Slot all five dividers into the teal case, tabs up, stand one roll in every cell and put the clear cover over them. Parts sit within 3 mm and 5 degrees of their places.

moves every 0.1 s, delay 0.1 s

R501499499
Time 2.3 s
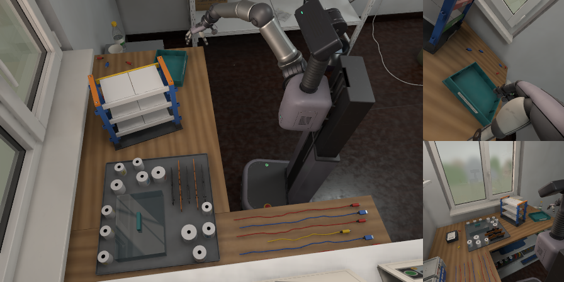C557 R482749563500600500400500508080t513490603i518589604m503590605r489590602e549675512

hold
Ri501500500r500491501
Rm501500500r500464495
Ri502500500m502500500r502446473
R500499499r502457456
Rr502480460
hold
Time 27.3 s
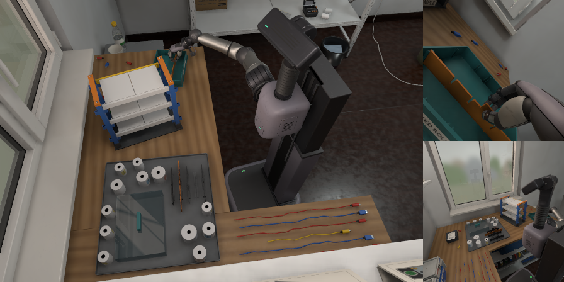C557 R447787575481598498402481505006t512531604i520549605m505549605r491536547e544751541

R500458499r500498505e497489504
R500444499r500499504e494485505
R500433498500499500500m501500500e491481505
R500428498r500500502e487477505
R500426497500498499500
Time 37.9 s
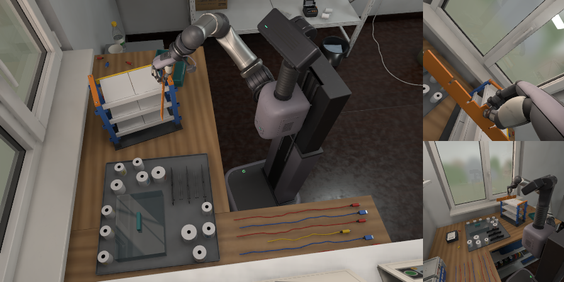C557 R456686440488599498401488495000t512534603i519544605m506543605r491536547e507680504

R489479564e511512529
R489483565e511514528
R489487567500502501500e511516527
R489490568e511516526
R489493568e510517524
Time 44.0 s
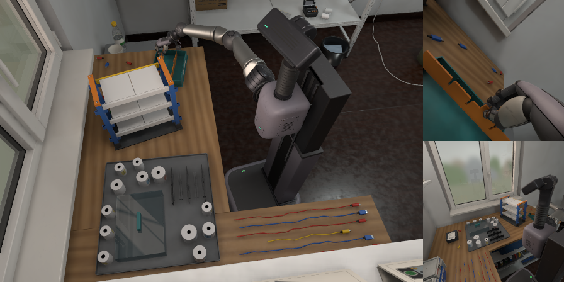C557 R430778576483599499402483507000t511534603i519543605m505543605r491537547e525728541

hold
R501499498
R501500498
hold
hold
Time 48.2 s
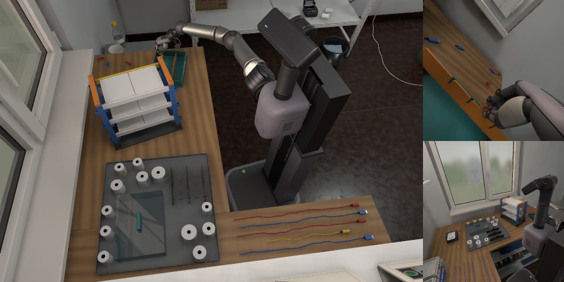C557 R430775575483599499402483509000t512534603i521543605m505543605r491537547e526728541

hold
hold
R501500496502500499500
R501501495504500499500
R501502495
R501504496
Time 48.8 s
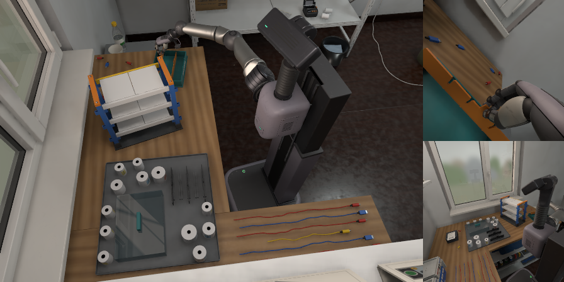C557 R430775575484599501402484508000t512534603i521543605m505543605r491537547e527728541

R501507498
R501508498
R500505499
hold
hold
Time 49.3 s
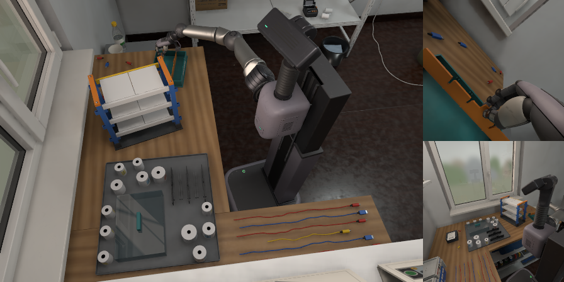C557 R430778575484599503402484508000t512534603i521543605m505543605r491537547e527729541

hold
R501499498
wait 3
R501498499501501500500
R500498499
hold
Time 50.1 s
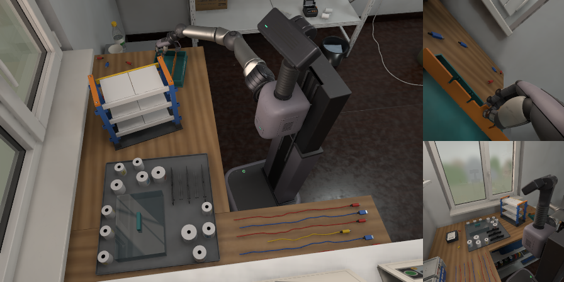C557 R430778575484599503402484508000t512534603i521543605m505543605r491537547e527729541

R500501499
R501503499
R501505499
R501506499t505533480m497479485
R501506498
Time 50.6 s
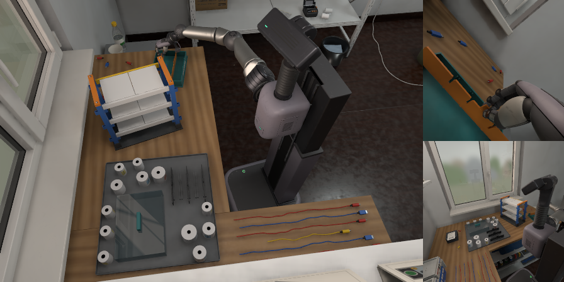C557 R430779575484599504402484509000t512534603i521543605m505543605r491537547e527729541

R501506498
R500506497
R500507497
R500507497
R501507498
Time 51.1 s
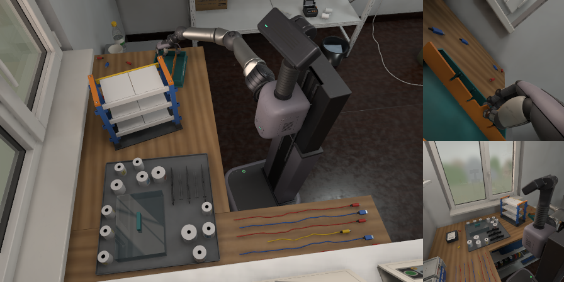C557 R430782575484599504402484509000t512534603i521543604m506543605r491537547e526728541

R501508498
R500499499500500500500
R500499499500500499500
R500499499
hold
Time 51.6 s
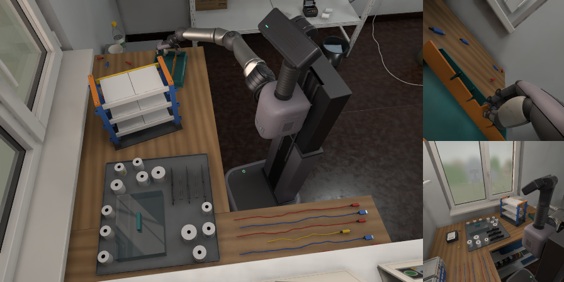C557 R430782575483599503402483509000t512534603i521543604m506543605r491537547e525728541

hold
hold
R501494498
R501489498
R501482498
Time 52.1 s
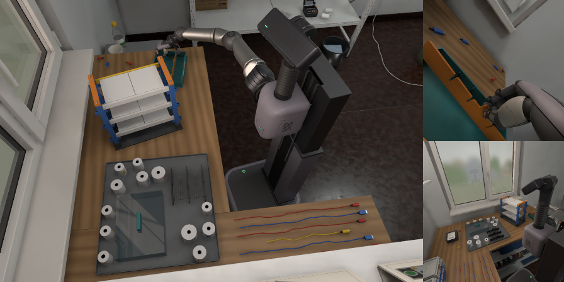C557 R430782575484599503402484509000t512534603i521543604m506543605r491537547e526728541

R501479499
R501481499
R500487499
R501493499
hold
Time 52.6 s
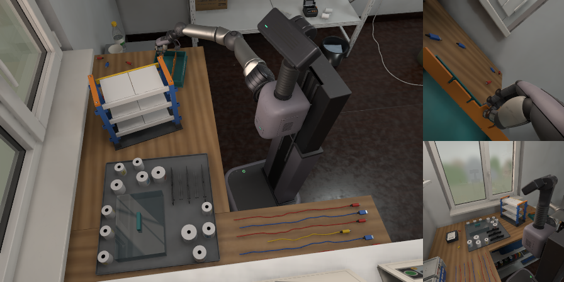C557 R430775575484599503402484509000t512534603i521543604m506543605r491537547e527729542

hold
hold
Rt506533480m497479484
hold
hold
hold
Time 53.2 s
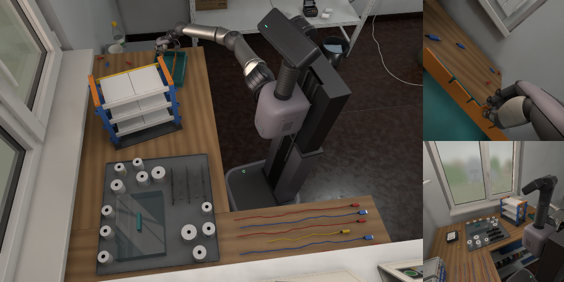C557 R430775575484599503402484509000t512534603i521543604m505543605r491537547e527729542

hold
R501500498500499500500
R500500496500498499500
R500502496
R500504497
R501506498
R501507499
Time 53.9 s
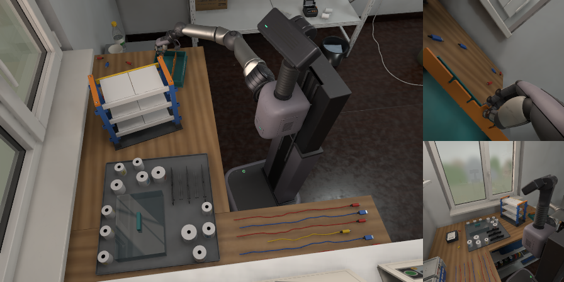C557 R430776574485599503401485507000t512534603i521543604m505543605r491537547e527728541

R501505499
hold
R501500498
hold
hold
hold
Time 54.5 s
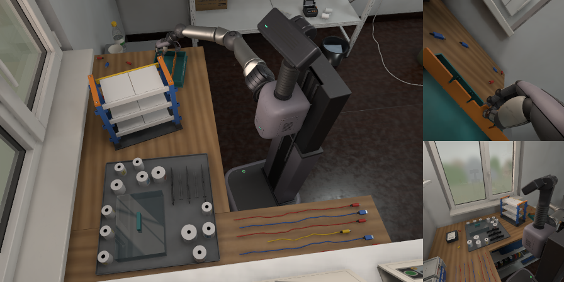C557 R430778574485599503401485507000t512534603i521543604m505543605r491537547e527728541

hold
R500497499
R500498499
R500500498
R501503498
R501505498
R501506499
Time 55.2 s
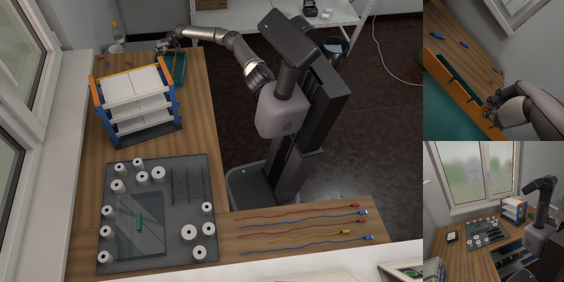C557 R430778574485599503401485507000t512534603i521543604m505543605r491537547e526728541

R501506498
R501507498
R500507497
R500507498
R501506499
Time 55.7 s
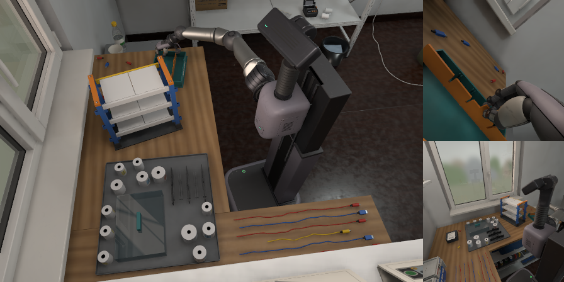C557 R430781574485599503401485507000t512534603i521543604m505543605r491537547e526728541

R501506499
R501506499
R501506499
R501506499
R501506499
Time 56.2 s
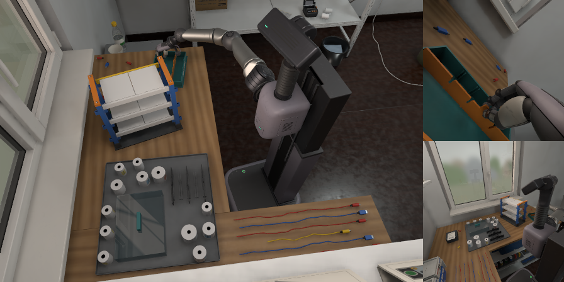C557 R430785574485599503401485507000t512534603i521543604m505543605r491537547e525728541

R501506499
hold
hold
hold
hold
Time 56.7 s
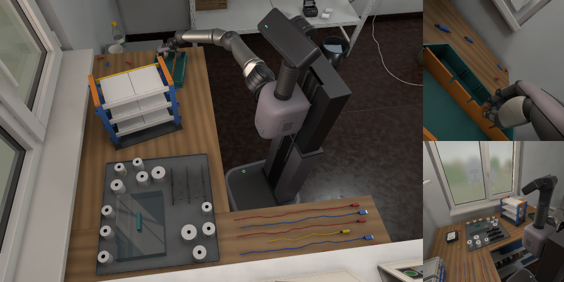C557 R430787574485599503401485507000t512534603i521543604m505543605r491537547e524728540

Rt505525487i496488494m498485490
R501499499t501508498i499496499m499495498
Rt500499500i500501500m500501500
R501499499t500498500i500502500m500502500
Rt500497499i500503499m500503499
R501497499t500496500i500504500m500505500
R500488498t500494500i500507500m500507500r500499504
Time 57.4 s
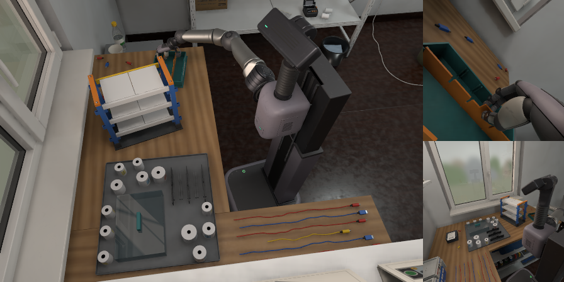C557 R430787574485599503401485507003t512530604i521546604m505546605r491537547e524728540

R500476498t500496501i499506501
R501460498r500499504
R501445498r500499504
R502435497r500499504
R502430494500499500500r500499504
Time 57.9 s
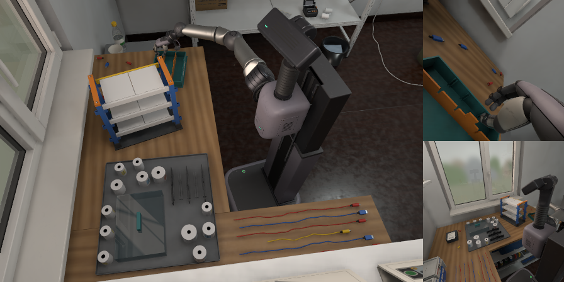C557 R430773573485599503401484507014t512526605i520552605m505553605r491535552e527728541

R503429491
R504429487500499499500
R505431482500499499500
R506432477
R507435472500499500500
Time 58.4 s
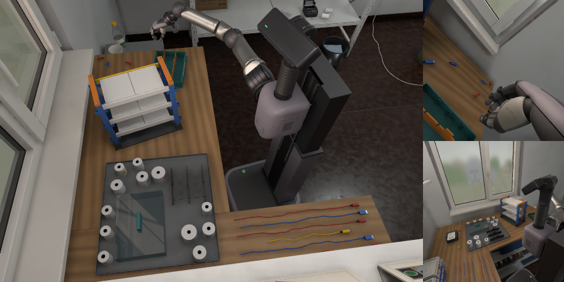C557 R431744569485599502401485506014t512526605i520552605m505553605r492534555e527725541

R508436467500498500500
R509440462
R510442458500498499500
R511447454
R512450451
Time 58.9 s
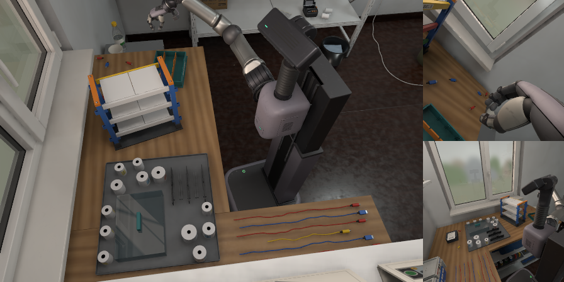C557 R435718554485599502401485503014t512526605i520552605m505553605r491534555e525719540

R513454447500499499500
R513457444
R514462441500498500500
R514466439
R515471437499498500500
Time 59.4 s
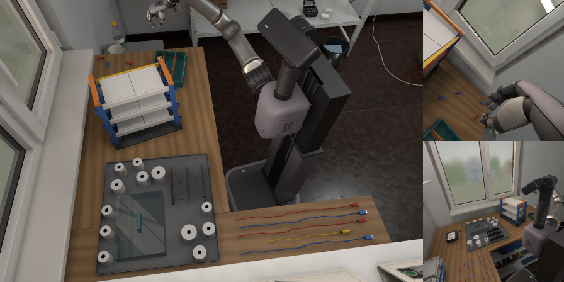C557 R440700532486599502401486502014t512526605i520552605m505553605r491534555e523712538

R515474435
R515478434499498499500
R516482433
R516486432e490480487
R516489431500499499500e489480485
